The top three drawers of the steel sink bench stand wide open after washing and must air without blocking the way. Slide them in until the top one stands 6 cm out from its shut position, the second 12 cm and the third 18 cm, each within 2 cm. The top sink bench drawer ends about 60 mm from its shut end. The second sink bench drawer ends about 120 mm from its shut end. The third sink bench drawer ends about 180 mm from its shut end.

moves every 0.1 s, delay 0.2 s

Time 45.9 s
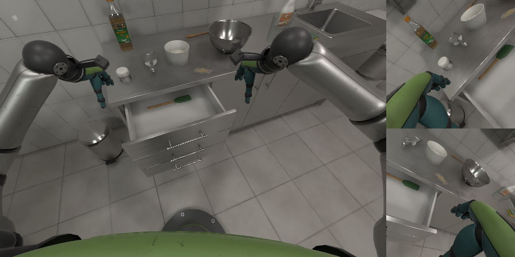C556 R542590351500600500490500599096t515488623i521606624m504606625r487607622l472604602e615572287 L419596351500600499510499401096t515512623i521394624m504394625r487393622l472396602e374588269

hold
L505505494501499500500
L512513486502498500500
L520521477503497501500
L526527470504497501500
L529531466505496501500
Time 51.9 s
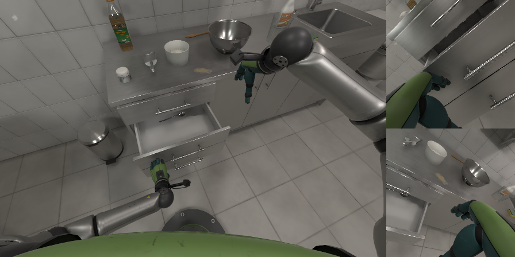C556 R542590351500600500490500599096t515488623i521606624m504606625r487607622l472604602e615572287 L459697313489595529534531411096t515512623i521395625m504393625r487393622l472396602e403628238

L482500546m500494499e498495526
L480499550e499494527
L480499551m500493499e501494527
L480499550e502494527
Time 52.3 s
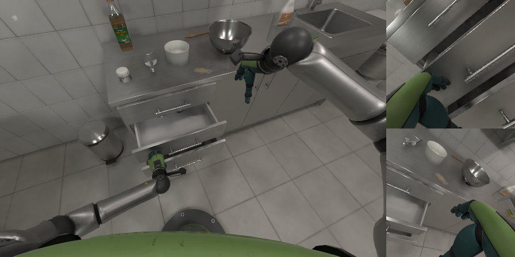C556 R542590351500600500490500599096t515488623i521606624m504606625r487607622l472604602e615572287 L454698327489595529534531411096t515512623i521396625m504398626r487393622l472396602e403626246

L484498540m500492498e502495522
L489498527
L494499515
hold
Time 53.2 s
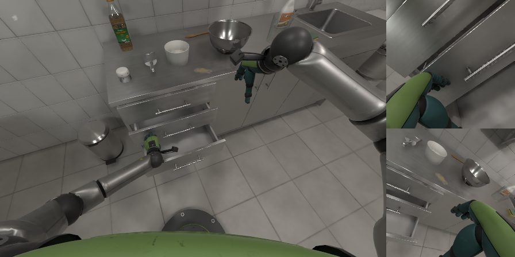C556 R542590351500600500490500599096t515488623i521606624m504606625r487607622l472604602e615572287 L444697351489595529534531411096t515512623i521396625m504391624r487393622l472396602e404624258

L512503468m500502500
L516503458m500502501e497505479
L519503452e498505477
L518503452e500505475
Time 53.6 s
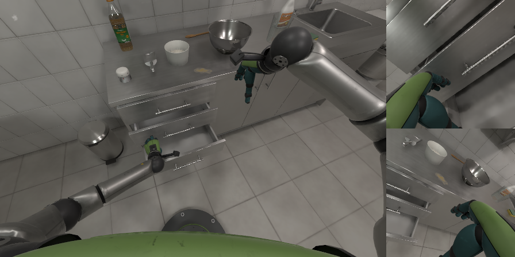C556 R542590351500600500490500599096t515488623i521606624m504606625r487607622l472604602e615572287 L447698343489595529534531411096t515512623i521396625m504392625r487393622l472396602e403625254

L519506451e503506475
L518509452e505506476
L517516456e509507478
L516525460e514508481
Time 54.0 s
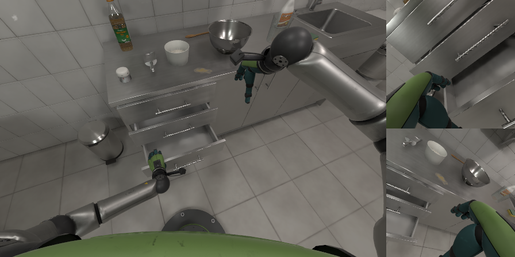C556 R542590351500600500490500599096t515488623i521606624m504606625r487607622l472604602e615572287 L455699322489595529534531411096t515512623i521396625m504393626r487393622l472396602e403627243

L512535470e519509488
L507545482e523510496
L502548495e526509504
L498545506e527508510
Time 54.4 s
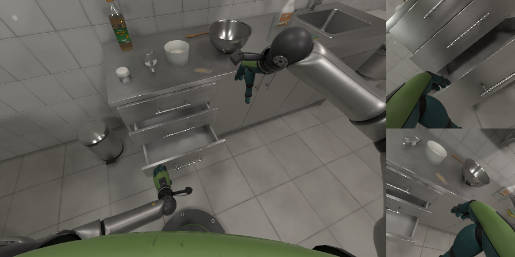C556 R542590351500600500490500599096t515488623i521606624m504606625r487607622l472604602e615572287 L462710305489595529534531411096t515512623i521396625m504393626r487393622l472396602e409630235

L494535516e522505515
L491521524e514502518
L490510527
L490503524
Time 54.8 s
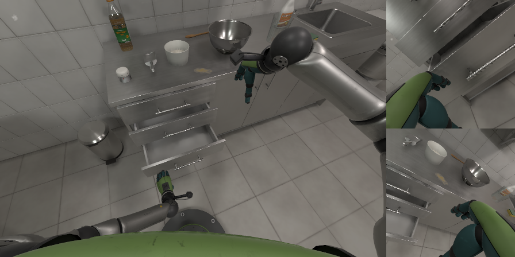C556 R542590351500600500490500599096t515488623i521606624m504606625r487607622l472604602e615572287 L461729307489595529534531411096t515512623i521396625m504393626r487393622l472396602e420634239

L490500524
L487499532
L485499539m499495498
L484499541m499494498
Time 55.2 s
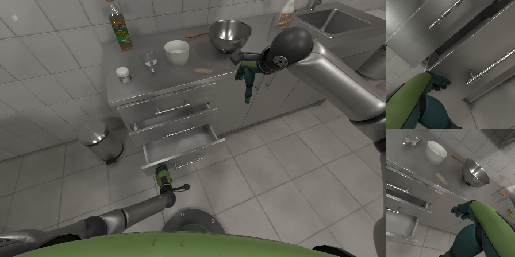C556 R542590351500600500490500599096t515488623i521606624m504606625r487607622l472604602e615572288 L457731317489595529534531411096t515512623i521396625m504398626r488394622l472396602e422634246

L486499536
L489499526m499492498
L494499514
L498499506
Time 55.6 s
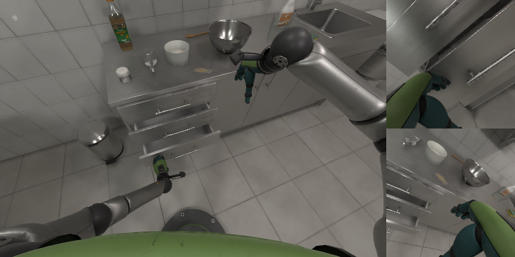C556 R542590351500600500490500599096t515488623i521606624m504606625r487607622l472604602e615572287 L451732333489595529534531411096t515512623i521396625m504395625r487393622l472396602e424632254

Lm500497500
hold
hold
L503499492m501498500
L507498480e492501490
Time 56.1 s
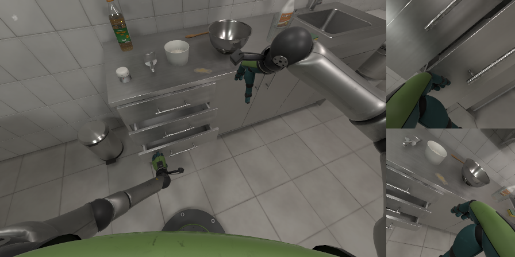C556 R542590351500600500490500599096t515488623i521606624m504606625r487607622l472604602e615572287 L450731337489595529534531411096t515512623i521396625m503392625r487393622l472396602e425632256

L512494468m501502500
L515487460m500503500
L516478458
L514469462
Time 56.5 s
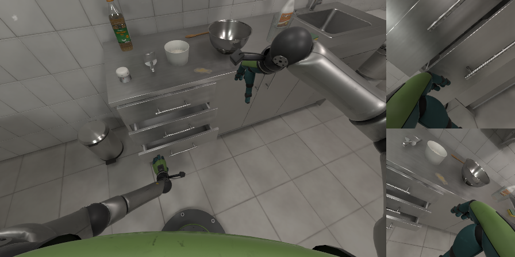C556 R542590351500600500490500599096t515488623i521606624m504606625r487607622l472604602e615572287 L453730329489595529534531411096t515512623i521396625m504391625r487393622l472396602e421632252

L512461469e475495478
L509457477e476493484
L506461483e481493488
L504471489e488495492
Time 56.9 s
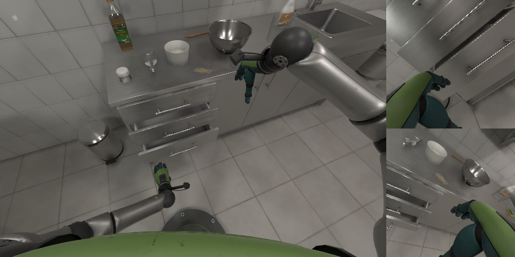C556 R542590351500600500490500599096t515488623i521606624m504606625r487607622l472604602e615572287 L459717313489595529534531411096t515512623i521396625m504393625r487393622l472396602e412631240

L502483494
L501493498
hold
hold
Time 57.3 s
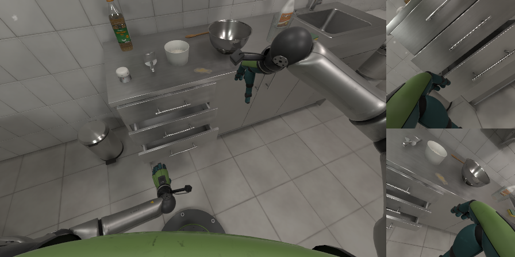C556 R542590351500600500490500599096t515488623i521606624m504606625r487607622l472604602e615572287 L461704308489595529534531411096t515512623i521396625m504393625r487393622l472396602e406629236

hold
hold
hold
hold
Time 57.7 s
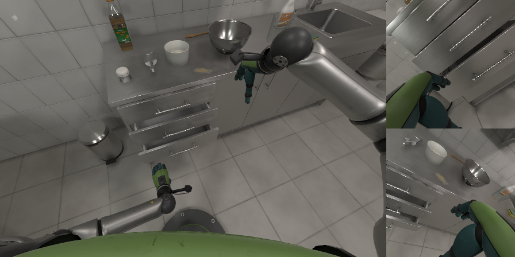C556 R542590351500600500490500599096t515488623i521606624m504606625r487607622l472604602e615572287 L461704307489595529534531411096t515512623i521396625m504393625r487393622l472396602e406629236

hold
hold
hold
hold
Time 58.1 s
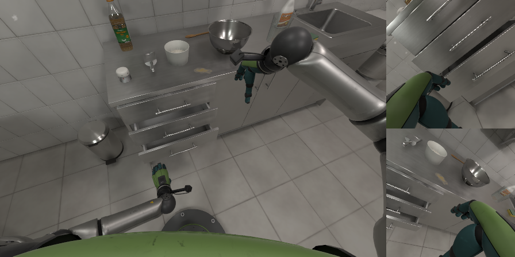C556 R542590351500600500490500599096t515488623i521606624m504606625r487607622l472604602e615572287 L461704307489595529534531411096t515512623i521396625m504393625r487393622l472396602e406629236

done
